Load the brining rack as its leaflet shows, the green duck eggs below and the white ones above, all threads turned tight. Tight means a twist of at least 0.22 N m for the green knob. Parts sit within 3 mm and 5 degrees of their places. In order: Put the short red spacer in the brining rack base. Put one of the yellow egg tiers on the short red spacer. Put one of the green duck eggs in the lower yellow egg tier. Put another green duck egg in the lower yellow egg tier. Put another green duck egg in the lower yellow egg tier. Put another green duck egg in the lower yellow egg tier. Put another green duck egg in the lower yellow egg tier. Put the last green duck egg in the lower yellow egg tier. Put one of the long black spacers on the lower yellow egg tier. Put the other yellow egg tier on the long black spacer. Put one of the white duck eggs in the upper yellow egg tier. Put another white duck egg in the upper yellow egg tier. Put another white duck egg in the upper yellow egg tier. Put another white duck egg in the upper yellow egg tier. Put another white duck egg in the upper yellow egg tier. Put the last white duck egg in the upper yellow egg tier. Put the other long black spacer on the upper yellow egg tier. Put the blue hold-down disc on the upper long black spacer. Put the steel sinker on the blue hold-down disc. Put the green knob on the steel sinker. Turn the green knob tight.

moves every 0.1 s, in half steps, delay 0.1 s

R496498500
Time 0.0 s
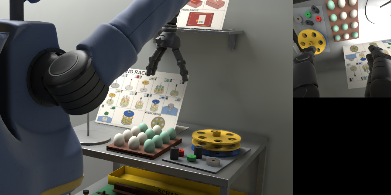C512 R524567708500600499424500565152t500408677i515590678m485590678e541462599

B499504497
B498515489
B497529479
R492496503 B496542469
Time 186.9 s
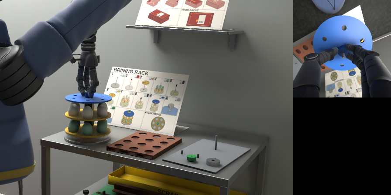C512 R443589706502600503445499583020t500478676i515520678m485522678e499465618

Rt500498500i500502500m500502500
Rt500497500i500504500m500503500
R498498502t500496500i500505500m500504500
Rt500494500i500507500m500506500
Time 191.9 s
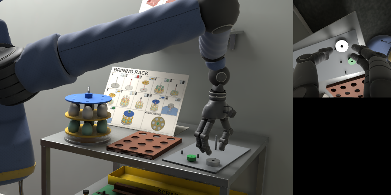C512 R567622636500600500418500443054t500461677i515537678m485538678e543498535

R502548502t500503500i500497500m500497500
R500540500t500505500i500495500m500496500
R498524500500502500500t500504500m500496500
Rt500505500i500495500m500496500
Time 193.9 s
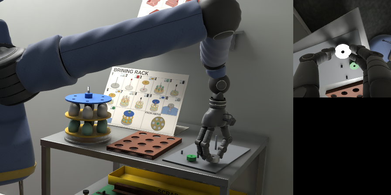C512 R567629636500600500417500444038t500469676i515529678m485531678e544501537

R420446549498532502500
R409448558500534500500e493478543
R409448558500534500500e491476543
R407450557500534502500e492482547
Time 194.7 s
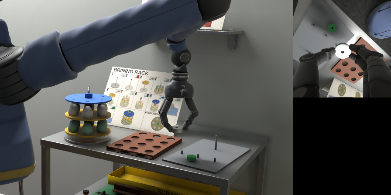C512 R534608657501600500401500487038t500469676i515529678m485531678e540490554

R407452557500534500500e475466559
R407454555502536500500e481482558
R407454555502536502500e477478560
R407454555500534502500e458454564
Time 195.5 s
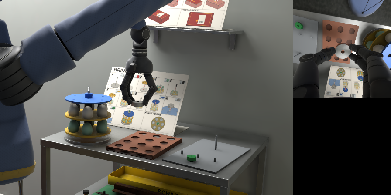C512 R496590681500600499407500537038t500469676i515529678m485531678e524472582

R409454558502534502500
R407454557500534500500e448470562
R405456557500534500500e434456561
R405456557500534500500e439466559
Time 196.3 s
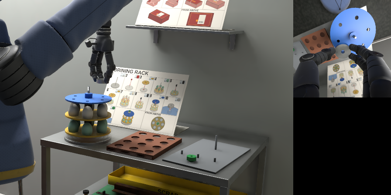C512 R456572705500600500439500579038t500469676i515529678m485531678e502461608

R465484520e484498520
R483492510
hold
hold
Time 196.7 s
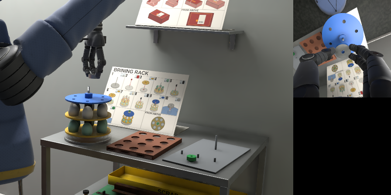C512 R448569710500600499444500583038t500469676i515529678m485531678e497460613

hold
hold
R489502495502500500500
R481508488
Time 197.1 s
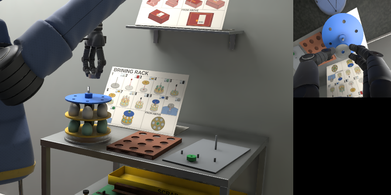C512 R448569710500600500443500582038t500469676i515529678m485531678e497460613

R476520481502500500500
R472528481504500500500
R479530487
R491528495
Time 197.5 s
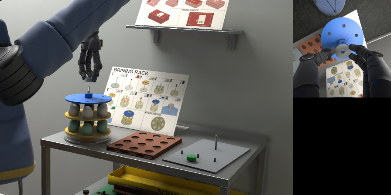C512 R444573707500600502443498582038t500469676i515529678m485531678e500462613

R496526500
R496524502e505514511
R496524502e503512510
R496524500e505514509
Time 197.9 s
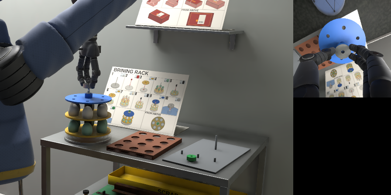C512 R443579706499600502443498582038t500469676i515529678m485531678e502466615

R498520500
R498516500t500510498i500492498m500492498
Rt500503499i500497499m500497499
Rt500499500i500501500m500501500
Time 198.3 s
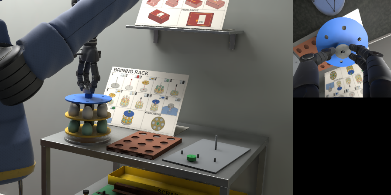C512 R443584706499600502443498582038t500469676i515529678m485531678e503468616

Rt500498500i500502500m500502500
Rt500497500i500503500m500503500
Rt500496500i500504500m500504500
Rt500494500i500507500m500505500
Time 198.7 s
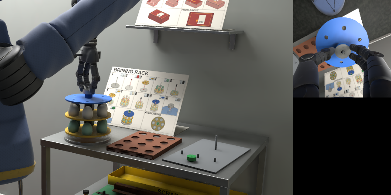C512 R443584706499600502443498582043t500467676i515531678m485533678e503468616

Ri500505500m500503500
hold
hold
hold
hold
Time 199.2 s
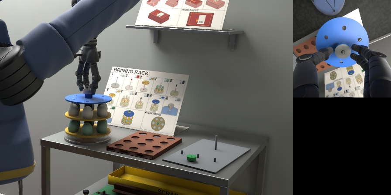C512 R443584706499600502443498582054t500461676i515537678m485537678e503468616

R498484500
R500468500t500504500i500496500m500496500
R507454495500494500500t500505500i500495500m500495500
R518450486498486500500i500495500m500495500
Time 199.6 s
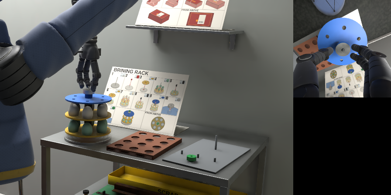C512 R443580706499600502443498582051t500463676i515536678m485536678e503467615

R544460471498474500500t500502500i500498500m500498500e512472449
R569478458500466498500t500506499i500495499m500495499e526478433
R583500449500464498500t500502500i500498500m500498500e539492428
R585512448500464498500t500505499i500495499m500495499e540502434
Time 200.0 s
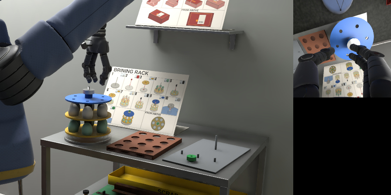C512 R455574699499600502428498569041t500468676i515531678m485531678e505461604

R582522451498462498500t500498500i500501500m500501500e540506438
R578530451498462498500e537510442
R578534453498462498500e537514444
R578534453498462498500t500499501e537516444
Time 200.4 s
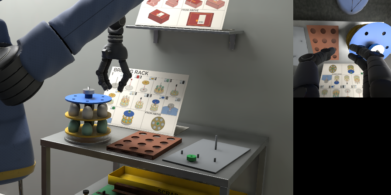C512 R472579688499600502412498547041t500468676i515530678m485531678e514462591

R578536451498462498500e533516445
R578538451498462498500e530516447
R578538453500462498500e530518449
R576540455500464498500e530520451
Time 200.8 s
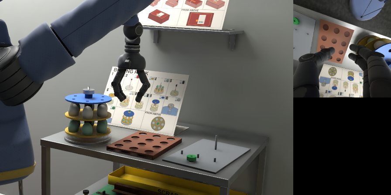C512 R490588678499600501402499520042t500467677i515531678m485531678e520465579

R576542453500464498500e528522453
R576540453498462498500e526522453
R576540453498462498500e524522454
R576540453500462498500e521522456
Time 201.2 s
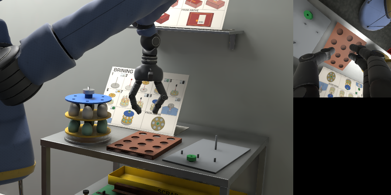C512 R507597668499600500400499493042t500467677i515531678m485531678e526469568

R576540453500462498500e521522456
R576540453500462498500e521524460
R576542455500462498500e531544457
R578542455498462498500e538558454
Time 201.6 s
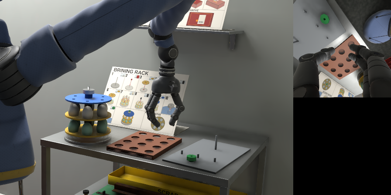C512 R521605659499600500405499468042t500467677i515531678m485531678e531474558

R578544453498462498500e542570451
R576542453500464498500e538568450
R567538458500468498500e525548459
R557530464500476496500e513530471
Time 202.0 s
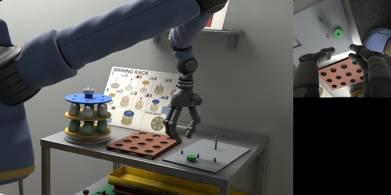C512 R540616648499600500419499441042t500467677i515531678m485531678e538486548

R537520474498486496500e512526481
R522512484e514530486
R511504493
R502500498
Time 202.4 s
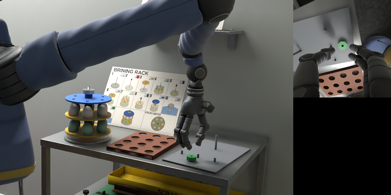C512 R548620643500600500425500434042t500467677i515531678m485531678e541492542

R498496502500500500500
hold
hold
R496512500
R496526498t500501500
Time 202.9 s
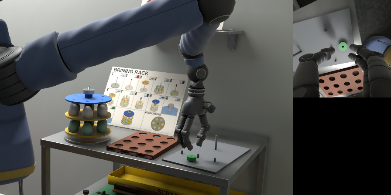C512 R549620643500600500425500434042t500467677i515531678m485531678e541493542

R496542498t500504499i500498500m500498500
R498548500t500504500e518544504
R496542500t500505500i500496500m500496500e516544502
R498524500t500504500i500496500m500496500
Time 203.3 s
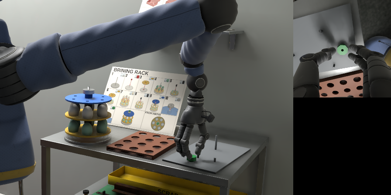C512 R548630643500600500425500434037t500470676i515529678m485530678e544498543

R496508500t500505500i500496500m500496500
Rt500505500i500496500m500496500
Rt500499500i500496500m500501500
Rt500499500i500496500
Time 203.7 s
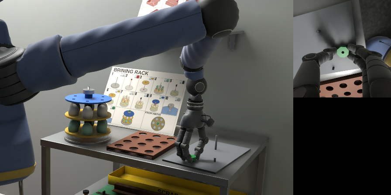C512 R548632643500600500425500434029t500474677i515525678m485527678e545501543

Ri500496500
Rt500504499i500500499m500498500
Rt500508498i500499499m500495499
hold
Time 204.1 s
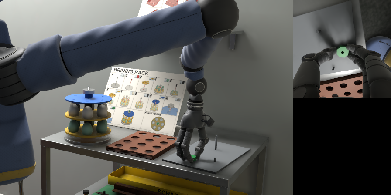C512 R548632643500600500425500434029t500474677i515523678m485527678e545501543

Ri500497499
Rt500506498i500495499m500494499
Rt500507498
hold
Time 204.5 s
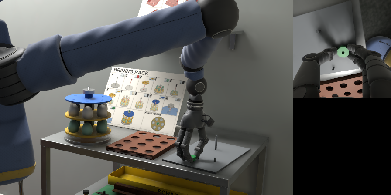C512 R548632643500600500425500434027t500476676i515523677m485527678e545501543

Rt500508498i500495499m500493498
R498488502
R500474502
R489456507500494500500
R472442515500484500500
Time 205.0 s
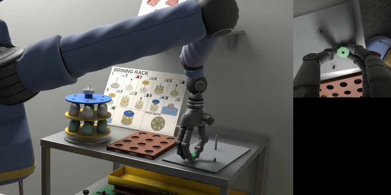C512 R548630643500600500425500434027t500476677i515523678m485527678e544500543

R451436526500474500500
R435436537500466500500e482456532
R425442541498460500500e481456542
R422444543498460500500e481460544
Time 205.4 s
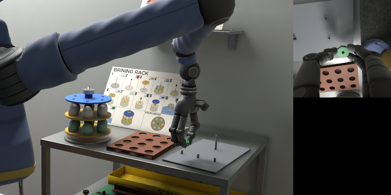C512 R540618648500600500437500422027t500476677i515523678m485527678e541492546

R420446543500460500500e479462542
R422444545500462500500t500508497i500494498m500492498e477460542
R420446543500462502500t500507498e477462544
R420448545500460502500e475462545
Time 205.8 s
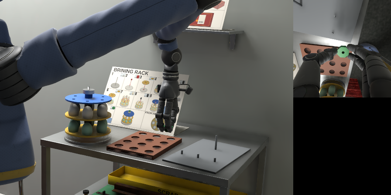C512 R524607657501600500462500407027t500476677i515523678m485527678e536483555

R418448545500460502500t500508497e473464545
R418450545500460500500t500507498i500495499m500493498e471466545
R418450545500460500500e470466547
R418452545500460502500e468466547
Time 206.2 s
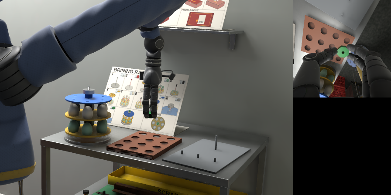C512 R507596666501600500490500400026t500476677i515523677m485527678e529474565

R418452547500462502500e466466546
R418452547500462500500t500508497m500492498e464468548
R418454547500460500500m500493498e462468548
R416456546500460502500e460470548
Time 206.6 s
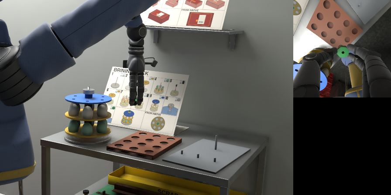C512 R490587676501600500519500402027t500476677i515523678m485527678e521465576

R414460546500462502500m500492498e460472550
R414460546500460500500t500507498e458472551
R414462546500460500500e454474551
R414466548502460500500e452476551
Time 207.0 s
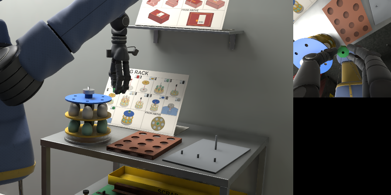C512 R473578685501600499547499412026t500476676i515523678m485527678e511458587

R414468548502462502500e452478551
R412470548500462502500m500493498
R414476546500464500500
R418480545500468500500
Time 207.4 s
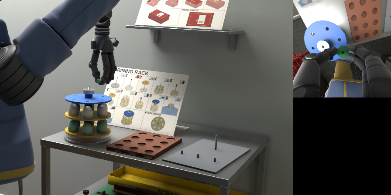C512 R455572695500600500570500429027t500476677i515523678m485527678e499452599

R435484535502478500500
R455490523
R477496511500496502500
R489498505
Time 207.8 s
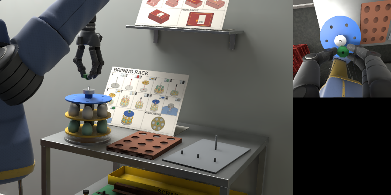C512 R442569702501600500581499441027t500476677i515523678m485527678e491450607

hold
R498498500502502500500
hold
hold
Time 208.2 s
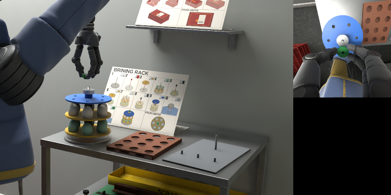C512 R440569703500600500581500442027t500476677i515523678m485527678e490450608

R501504508498500500500
R506514517
R509526523
R508534521498500498500
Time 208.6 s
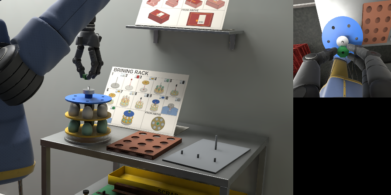C512 R441570705500600499581500442027t500476677i515523678m485527678e490451610

R503534512
R499528506
R498522500
R498516500
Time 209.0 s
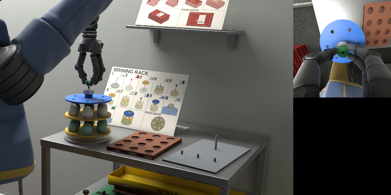C512 R443577708500600498581499442027t500476677i515523678m485527678e491455615

R498508500
R498502500m500492498
Rt500509497i500495498
Rt500511496i500494498m500491497
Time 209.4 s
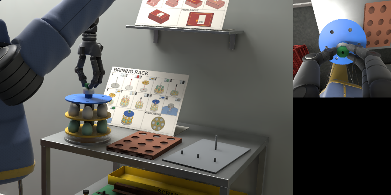C512 R443579708501600499581499442026t500475677i515522678m485526678e491456615

R498500500500506500500e500500500
R498500500500542500500t500509497e510512503
R500498500500580500500i500496499m500493498
R500500500500600500500t500508498
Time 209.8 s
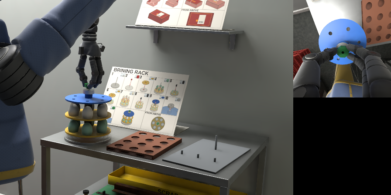C512 R443579708500600499574499432026t500476676i515522677m485526678e492456615

R500500498500604500500
R500500498500604500500t500507498e532536506
R498500498500602500500m500493498
R498500498500600500500
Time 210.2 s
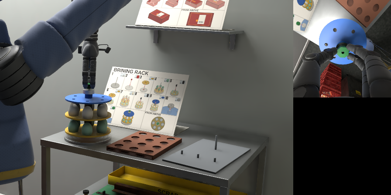C512 R444579708499600499499499400026t500475677i515522677m485526678e499464617

R498500498500598502500e523532507
R496500498500598502500
R496500498500600500500
R496500500498600500500
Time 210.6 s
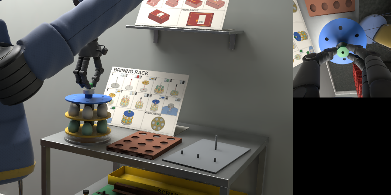C512 R444579707498600500433499425026t500475677i515522677m485526678e504470617

R494500499498598500500e515528508
R494500499500598500500i500497499
R494500499500596500500
R494500499500594502500m500494498e509518505
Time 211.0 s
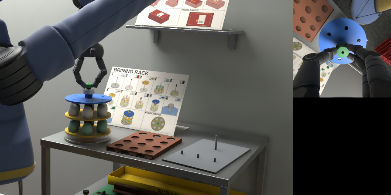C512 R444579707499600501401499488026t500475677i515522677m485526678e508476619

R494500501500590502500e495486495
R494500501500590500500
R494500501500590500500e504508504
R494500503500592500500e503512506
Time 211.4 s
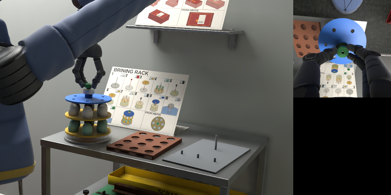C512 R443580706500600501411499545026t500475677i515522677m485526677e508476619

R494500503500592500500e492488499
R494500503500594500500e494490499
R496500504502596500500t500507498
R496500504502596500500t500503499i500499500m500497500e511524507
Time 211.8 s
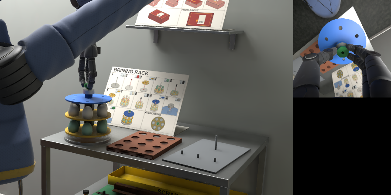C512 R443580706501600501466499594026t500475677i515522677m485526677e506475619

R496500504500594502500t500499500i500501500m500501500e498500502
R496500504500582502500t500498500i500502500m500502500e488482497
R496500502500548500500t500497500i500503500m500503500
Rt500497500i500504500m500504500
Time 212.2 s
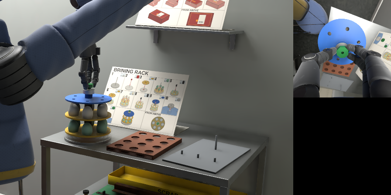C512 R442580707501600501528499596030t500472677i515523677m485527677e506475620

Rm500502500
Rt500498500i500503500m500499500
R498496502500488500500i500503500m500499500
R498496500500452500500
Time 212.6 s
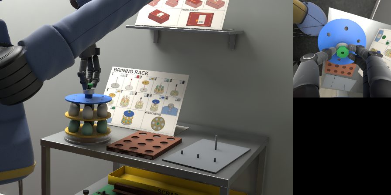C512 R442580707501600501529499596036t500470677i515527677m485529677e506475620

R498498500500418498500i500502501m500501501e493480489
R498498498500402498500
R498498498500400500500e489476487
R500498500500402500500
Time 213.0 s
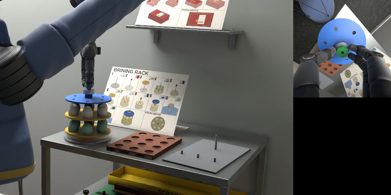C512 R443580707501600501471499596038t500469677i515529678m485530678e504471618

R500498502500402500500
R500498500500402500500e487476490
R498498500500400500500
R498498500500400500500
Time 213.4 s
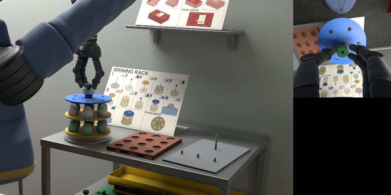C512 R443580707499600501415499553038t500469677i515530678m485530678e501466616

R498498502500402500500e481474492
R500498502502402498500
R498496502502400498500
R498498502500400500500e474474497
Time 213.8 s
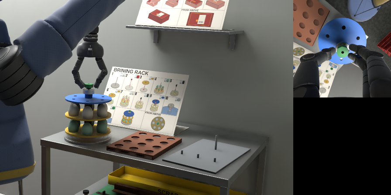C512 R443580707499600501401499483038t500469677i515530678m485530678e497460614

R498498504500402500500
R498498504500402498500
R498498504500400498500e466470498
R496496504500398500500
